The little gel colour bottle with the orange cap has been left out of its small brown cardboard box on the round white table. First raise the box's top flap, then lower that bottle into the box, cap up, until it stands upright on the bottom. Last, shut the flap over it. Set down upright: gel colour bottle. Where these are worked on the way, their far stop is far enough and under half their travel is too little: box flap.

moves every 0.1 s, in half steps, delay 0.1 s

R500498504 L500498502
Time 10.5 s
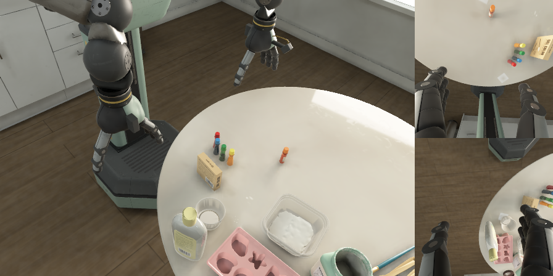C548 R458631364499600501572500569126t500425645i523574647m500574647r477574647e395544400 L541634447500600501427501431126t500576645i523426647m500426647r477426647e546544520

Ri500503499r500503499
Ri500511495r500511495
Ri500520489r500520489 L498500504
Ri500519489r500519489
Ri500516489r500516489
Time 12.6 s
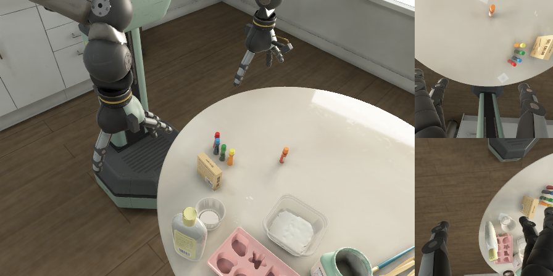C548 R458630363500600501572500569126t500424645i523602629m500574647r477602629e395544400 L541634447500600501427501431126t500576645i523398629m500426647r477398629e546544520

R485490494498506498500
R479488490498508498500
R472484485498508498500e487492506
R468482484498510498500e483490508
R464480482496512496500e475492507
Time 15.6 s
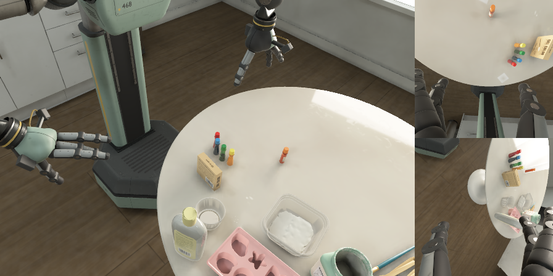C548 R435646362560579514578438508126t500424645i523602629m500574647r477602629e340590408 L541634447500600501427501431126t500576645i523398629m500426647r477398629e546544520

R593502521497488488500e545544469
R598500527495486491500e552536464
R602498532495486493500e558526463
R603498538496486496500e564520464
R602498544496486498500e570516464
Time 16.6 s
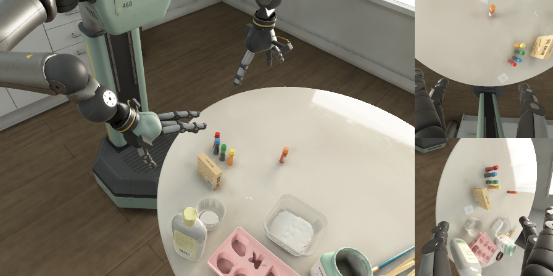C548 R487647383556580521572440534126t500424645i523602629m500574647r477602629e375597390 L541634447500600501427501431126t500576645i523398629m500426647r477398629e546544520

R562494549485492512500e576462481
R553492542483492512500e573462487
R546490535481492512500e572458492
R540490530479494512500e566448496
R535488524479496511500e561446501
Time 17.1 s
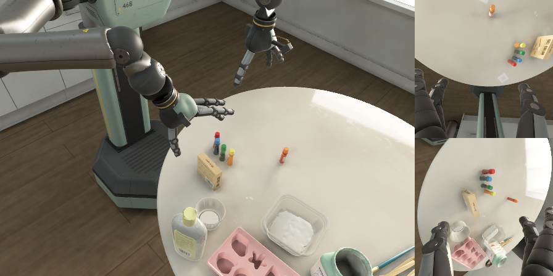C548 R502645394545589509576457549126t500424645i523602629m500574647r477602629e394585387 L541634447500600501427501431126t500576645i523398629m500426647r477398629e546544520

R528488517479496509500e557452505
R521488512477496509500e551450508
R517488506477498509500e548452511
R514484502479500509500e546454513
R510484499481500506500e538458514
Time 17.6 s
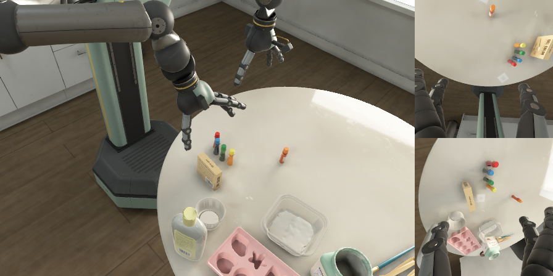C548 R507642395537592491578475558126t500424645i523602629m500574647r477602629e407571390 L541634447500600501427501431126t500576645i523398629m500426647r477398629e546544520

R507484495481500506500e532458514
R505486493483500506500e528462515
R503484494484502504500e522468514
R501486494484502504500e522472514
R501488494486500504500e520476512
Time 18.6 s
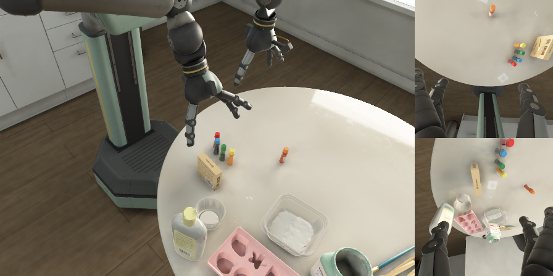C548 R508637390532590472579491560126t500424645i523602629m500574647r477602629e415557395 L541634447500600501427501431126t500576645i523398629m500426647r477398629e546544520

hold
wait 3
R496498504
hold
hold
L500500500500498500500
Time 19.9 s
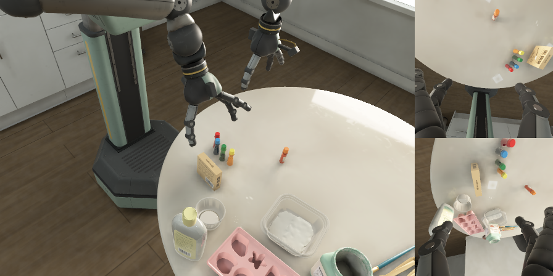C548 R508640391532590472579491560108t500436646i523602629m500561647r477602629e415558395 L545637442495600500444497417108t500564646i523398629m500439647r477398629e547548517

R498518502498500500500t500508499m500489499 L521512473499468510500t500492500m500510500
R498516502t500506499m500489499 L521512475499466508500t500494500m500511500
R498516502t500506500m500489500 L521512475499466508500t500494499m500511500
R498516502t500507500m500490500 L523514475497466508500t500493499m500511500
R498516500t500508500m500489500 L521516475499466508500t500493499m500511500
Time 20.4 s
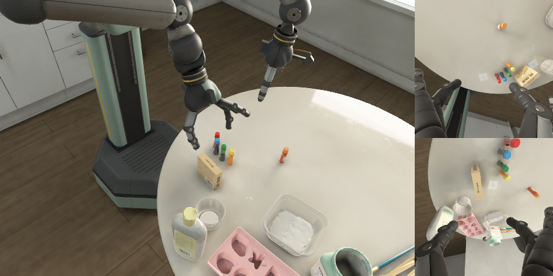C548 R508645391532590471579491561085t500444645i523602629m500547646r477602629e416561394 L551640435487599496471493405084t500555645i523398629m500453647r477398629e548555512

R498516502t500509500m500489500 L522514477499468508500t500492500m500511500
R498516502t500509499m500488500 L521514475499468508500t500491500m500512500
R500516502t500509499m500488500 L520516478499466508500t500491500m500512500
R500516502t500509500m500488500 L520518478497466508500t500491500m500512500
R498516502t500509500m500488500e508504501 L520518478497466508500t500491500m500512500
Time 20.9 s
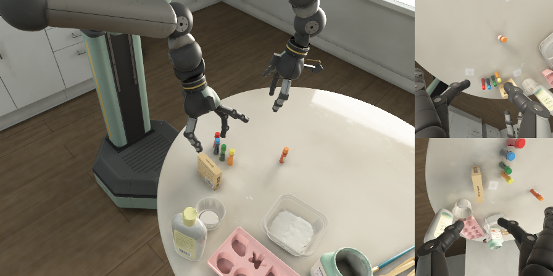C548 R508650391532590471579491561053t500457645i523602629m500528647r477602629e417564393 L557646427481598489507491401053t500543645i523398629m500473647r477398629e548563507

R498516502t500510500m500495500 L520518480499466508500t500491500m500506500
R498516502t500511500m500495500 L520518478499466510500t500490500m500504500
R498516502t500511500 L520518478499466510500t500489500
R498516502t500512500 L518520480499466508500t500488500
R498516502t500502499m500496499 L518522480499466508500t500498499m500505498
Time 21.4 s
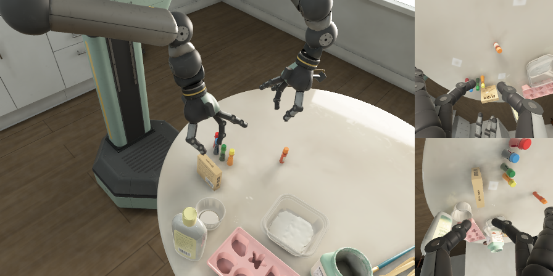C548 R508655391532590471579491561033t500471645i523602629m500521646r477602629e417566393 L562651421477596483536492407034t500530645i523398629m500478647r477398629e547571502

R500516502t500509498i500497503m500484495r500497503 L518524482499468508500t500491497i500503503m500516494r500503503
R500516502t500502500i500501500m500500501r500501500 L516524482499468508500t500497500i500499500m500499500r500499500
R498516502t500503501m500504502 L514524484497466508500t500496501m500495502
R498516502t500500501m500505502 L512526484497466508500t500501501i500499499m500495502r500499499
R498516502t500503500m500503500 L515528488499466508500t500493498i500501501m500511496r500501501
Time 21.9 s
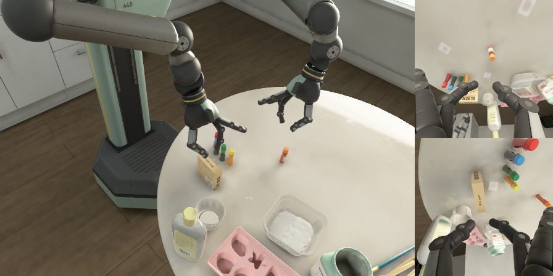C548 R508660391532590471579491561026t500475645i523602630m500518647r477602630e418569393 L568659415476593473567496426026t500525645i523399630m500481646r477399630e546580499

R498516502m500502500 L513530488499466508500t500498500i500499499m500498500r500499499
R498516502t500502500 L509532489499466508500
R500516502 L507534493499466508500
R500516502 L504530496499470508500i500498498r500498498
R498514502 L502528500499472508500
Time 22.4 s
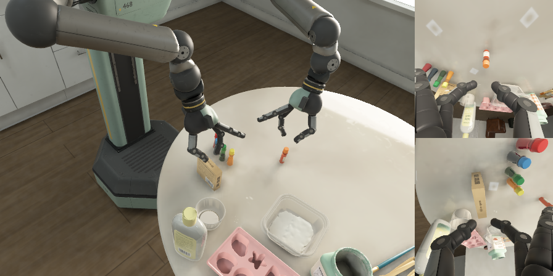C548 R508665391532590471579491561025t500478645i523601630m500520647r477601630e419572392 L570667412478591466585502448026t500523645i523399631m500479646r477399631e548588500

R498508502 L498522502499478506500
R498506502 L498514504498486502500
L496504504498494500500
L496500504
hold
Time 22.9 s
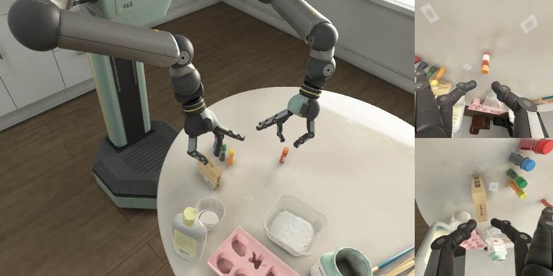C548 R508667391532590471579491561025t500478645i523601630m500520647r477601630e419573392 L571671411479590463591504458026t500523645i523399631m500479646r477399631e551592504

hold
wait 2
L496498504
L495498507
hold
hold
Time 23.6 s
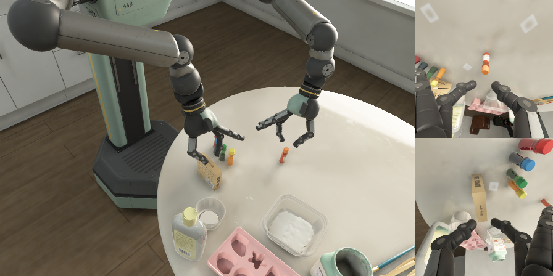C548 R508667391532590471579491561025t500478645i523601630m500520647r477601630e419573392 L570671412479590463591503458026t500523645i523399631m500479646r477399631e551592505

hold
R496504502m500499500 L496508504t500498500i500498498m500501500r500498498
R494512503t500501500 L498518504i500499499m500503499r500499499
R495520505 L500528504500500502500t500496499i500502501m500506499r500502501
R496522504500498500500e508508501 L498530502t500499500i500498498m500501501r500498498
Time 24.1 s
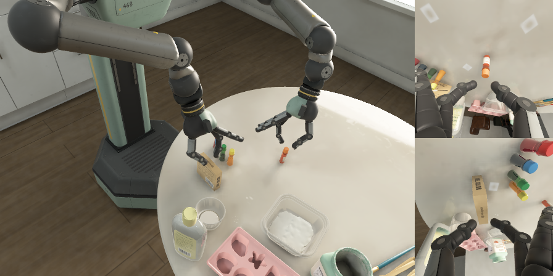C548 R507670391532590471579491561024t500478645i523601630m500519647r477601630e419574392 L571676412478590463591504458020t500521645i523402633m500483645r477402633e550594504

R496518502 L496526504t500497499i500497498m500502500r500497498
R498510500m500501500 L499516506t500500501i500497498m500498501r500497498
R498504502 L498504504i500496497r500496497
hold
Lt500501500
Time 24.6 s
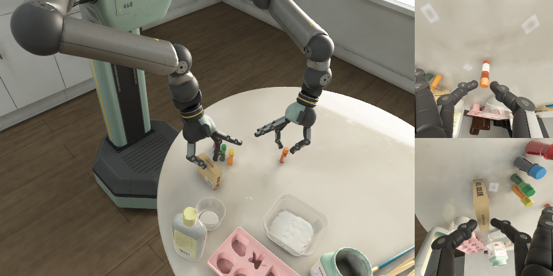C548 R507673391532590472578491561024t500478645i523601630m500520647r477601630e420575392 L571679412478590463591504458022t500521645i523398630m500481647r477398630e549596503

Rt500501500m500498500 Lt500498500m500502500
Rt500504500m500495500 Lt500494500m500505500
Rt500504500
Rt500504500m500495500 Lt500494500m500505500
Rt500504500m500495500 Lt500494500m500505500
Rt500499500m500499500 Lt500497498i500501501m500504498r500501501
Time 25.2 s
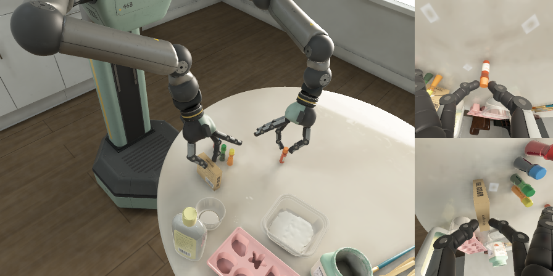C548 R507673391532590472578491561016t500482645i523601630m500515647r477601630e420575392 L570679412478590463591504458013t500516646i523398629m500485647r477398629e549596503

Rt500502499i500500499m500495498r500500499 Lt500496498i500505504m500507497r500505504
Ri500498502r500498502 Li500506505r500506505
Rt500504499i500497502m500495498r500497502 Lt500494498i500506505m500509497r500506505
Ri500498501r500498501 Li500506505r500506505
Ri500498501r500498501 Li500506505r500506505
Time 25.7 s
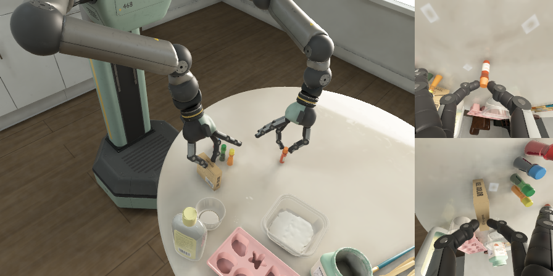C548 R507672391532590472578491561012t500483644i523597634m500513646r477597634e420575392 L571679412478590463591504458011t500515645i523404635m500486647r477404635e549596503

Ri500495504r500495504
Ri500495504r500495504 Li500501501r500501501
R498500500502500500500i500495503r500495503 L498496504
R496498498511500489500 L498484504
R494498497519500476500 L496468502
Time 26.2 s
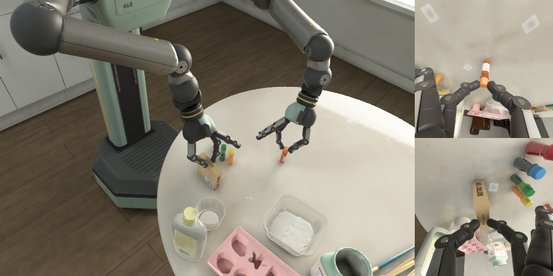C548 R507672391533590473578489561012t500483644i523591638m500513646r477591638e416576391 L571679412478590463591504458011t500515645i523408638m500486647r477408638e550596503

R491496495523500469500 L494450503
R489496495522500467500i500500501m500495498r500500501 L495438505502500500500
R491498495522500467500i500499501m500494498r500499501 L496434504500502500500
R493498495523500469500i500497502r500497502 L492436503498506502500
R493498495525500469500 L490438503498510502500
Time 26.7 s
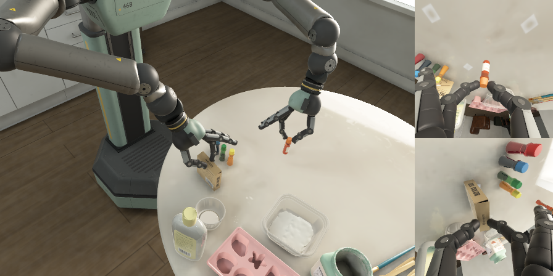C548 R506672390560580493570453554012t500484644i523589639m500513646r477589639e393586387 L570662412477590463590505456011t500515645i523407638m500486647r477407638e551587504

R492498497522500467500i500498501r500498501e436534505 L486440504498512500500
R491500495522500467500e447534508 L474444505498512500500
R492500497522500467500e453538510 L462450504498510502500
R492500497522500467500e467534508 L450466506498510502500
R492504497525500469500t500503499i500499501r500499501e471540509 L442482507498512502500
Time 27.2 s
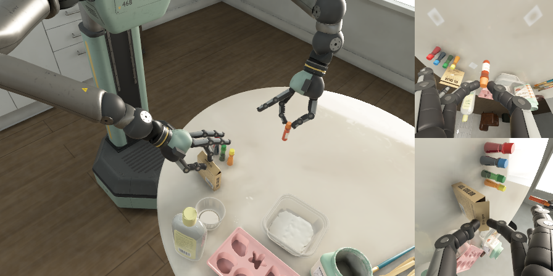C548 R505672389580559509551424540010t500484644i523587640m500513646r477587640e378595389 L562649412473589464585504447011t500515645i523407638m500486647r477407638e552580507

R494502497523500469500e481540508 L438490505498512502500
R494502497521500469500m500495498 L436496503498510502500
R494502499514500480500t500498500i500504498m500500499r500504498 L436502505498510502500
R496498500t500491501i500511492m500508500r500511492 L438500503498512502500
R500496502500500500500t500487501i500514489m500513500r500514489 L442502505498512502500
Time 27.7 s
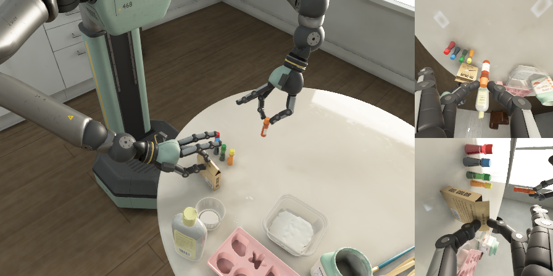C548 R503672388590540516535410527011t500485644i523590639m500513646r477590639e374602391 L546648412469588466579505439011t500515645i523407638m500486647r477407638e555582510

R500494502498500502500t500489501i500510492m500512501r500510492 L446502504496510502500
R498494502496500504500i500507495r500507495 L460502505498506500500
R498496502495500507500t500496500 L474500503498504500500
L486498504
R500498502498500502500m500501500
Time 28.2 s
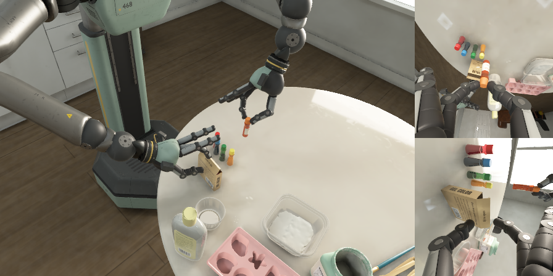C548 R503671388589544515538412529036t500472645i523602630m500526647r477602630e373600391 L535648412466588466575504434011t500515645i523407638m500486647r477407638e555584511

hold
Ri500502498r500502498
hold
hold
L500498502
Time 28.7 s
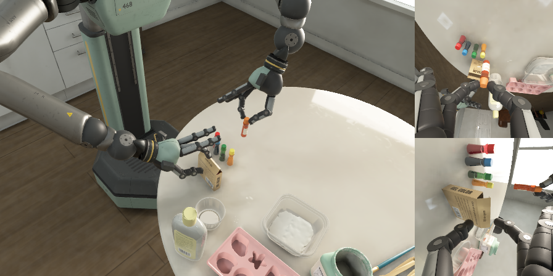C548 R503671388588544515539413529037t500472645i523601631m500526647r477601631e373600391 L535649412465588466575504434011t500515645i523407638m500486647r477407638e555584511

L502498502
R502496502
hold
R500498504
hold
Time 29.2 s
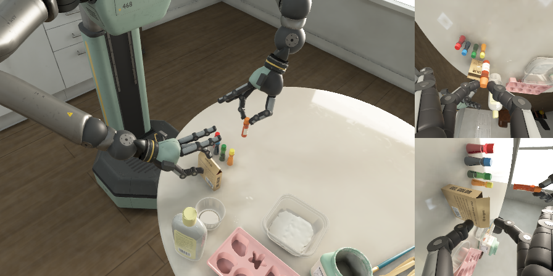C548 R503671388588544515539413529037t500472645i523601631m500526647r477601631e374600391 L535649412465588466575504434011t500515645i523407638m500486647r477407638e555584511

R505498507495502507500
R512500515488506516500
R516500518481506524500
R514500514479504529500
R511498511479502531500
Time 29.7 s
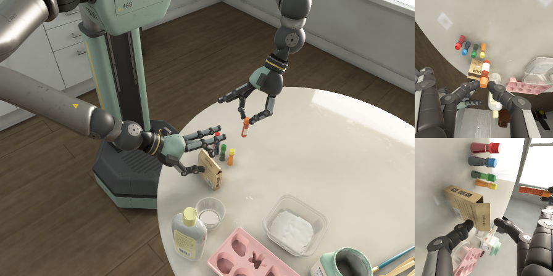C548 R506672390582557507551422537037t500472645i523601631m500526647r477601631e378596389 L535648412465588466575504434011t500515645i523407638m500486647r477407638e555584511

R509500511480500533500e557462487
R509500511478500533500
R509502509477500531500
R509502507477500531500t500501500i500502498m500499500r500502498
R505504507479500531500t500504499i500499500m500493498r500499500
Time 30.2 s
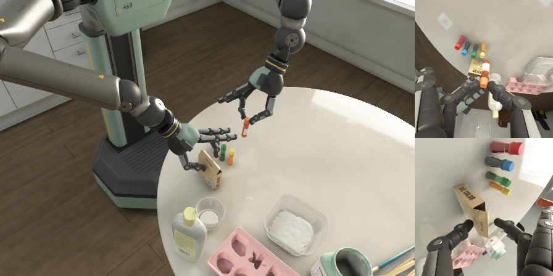C548 R508674392560580491571452552037t500472645i523601631m500526647r477601631e395587387 L535648412465588466575504434011t500515645i523407638m500486647r477407638e555584511

R503500506485500524500t500501500i500502498m500499500r500502498
R498498502491500513500t500504500m500498500
R494498499500502502500i500503497m500497500r500503497
R492498497505500491500t500500501i500503497m500500501r500503497
R492498497510500483500t500502500m500497500
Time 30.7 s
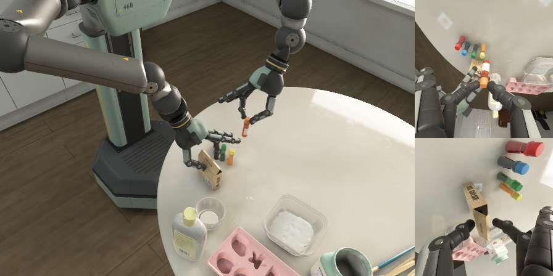C548 R507674392552584485576463554029t500475645i523599632m500522646r477599632e400584388 L535649412465587466575504434011t500515645i523407638m500486647r477407638e555584511

R492498497516500478500t500501500m500499500e445522498 Le495500495
R491498495519500474500t500505499i500502498m500494498r500502498e442524501
R489500495521500471500t500501500i500504496m500499500r500504496
R489500495519500470500t500504500m500497501
R489500495519500472500t500504500m500497501
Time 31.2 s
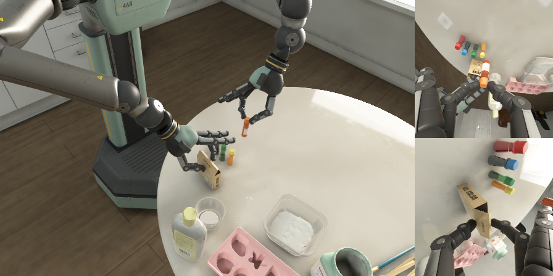C548 R505674390572570500563436544024t500478645i523598633m500519646r477598633e383592388 L535648412465588466575504434011t500515645i523407638m500486647r477407638e555584511

R491500495519500472500t500505500m500496500
R494502497519500470500t500505500m500495500
R494504497519498470500t500504500m500496500
R494504497519498470500t500501500m500498499
R494504499519500472500t500504499i500502498m500493498r500502498
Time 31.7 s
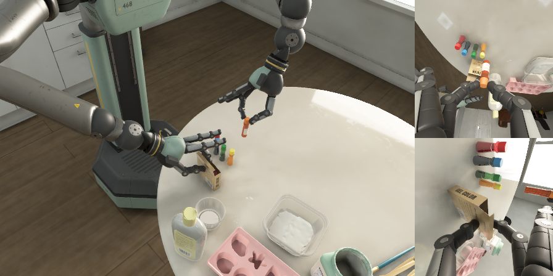C548 R504674389588547511542414530012t500484645i523598633m500514646r477598633e375601391 L535648412465588466575504434011t500515645i523407638m500486647r477407638e555584511

R494504499517500474500t500502500i500505496m500499500r500505496
R494504499515500476500t500502499i500504496m500497499r500504496 L500498504
R494502501514500480500t500500501i500505495m500502501r500505495
R496502500512500482500t500501500i500503497m500498500r500503497
R498500500509500487500t500503499i500501499m500495498r500501499
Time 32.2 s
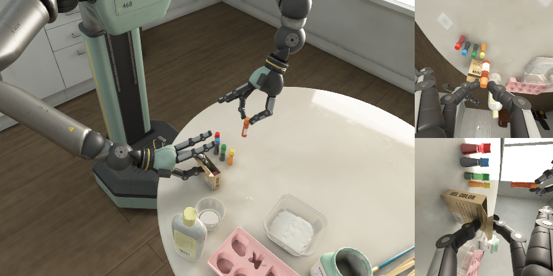C548 R503675388595526517523404516008t500485645i523598633m500511646r477598633e373609393 L535648412465588466575504434011t500515645i523407638m500486647r477407638e555584511

R496500502505500491500t500504499i500499501r500499501e508514501
R498498502503500494500t500502499i500498501m500498499r500498501
R502498502498500502500i500501499r500501499
R505494505491500513500t500497500i500503497m500504501r500503497
R505490505484502522500t500495501i500506495m500507502r500506495
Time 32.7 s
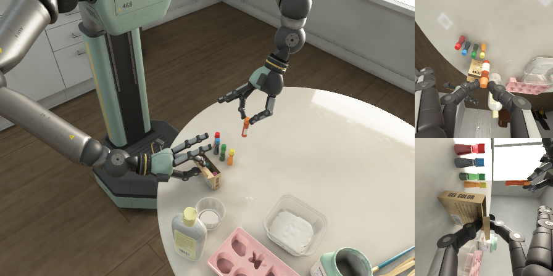C548 R503675388595525517523404516003t500488644i523597634m500508645r477597634e374609393 L535648412465588466575504434011t500515645i523407638m500486647r477407638e555584511

R503488506481502526500t500491501i500505495m500511502r500505495
R498486502481500528500t500496501m500506501e507454489
R496486500479498531500t500494501m500506501e507456491
R498486500479500531500t500497500m500503500e509464493
R498484500479500531500t500494500i500500501m500506500r500500501e517464492
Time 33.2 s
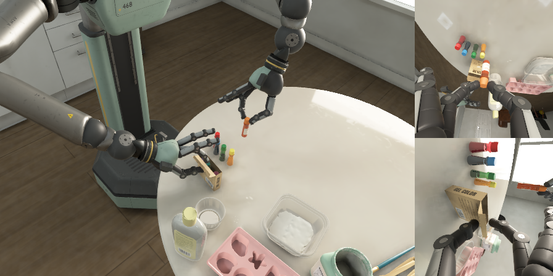C548 R502673388585552509547418533021t500480645i523602629m500518647r477602629e373598391 L535648412465588466575504434011t500515645i523407638m500486647r477407638e555584511

R498482500479500531500t500494500m500506500e523462491
R500478502479500531500i500500501r500500501e533458488
R503478506479500531500e543460487 Le498500496
R505472507479500531500e551458490 Le498496496
R509468509479500531500i500501499r500501499e565454490
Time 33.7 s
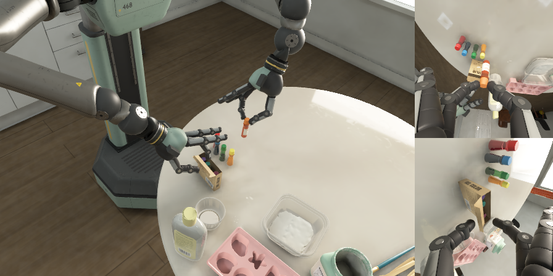C548 R502669388569572497565440547032t500474645i523601630m500524647r477601630e382587388 L535648412465588466575504434011t500515645i523407638m500486647r477407638e555583511

R509476511481500530500i500502498r500502498e572458494
R509478509486500522500e560466497
R505488505493500511500m500499500e536480500
Re518494500
hold
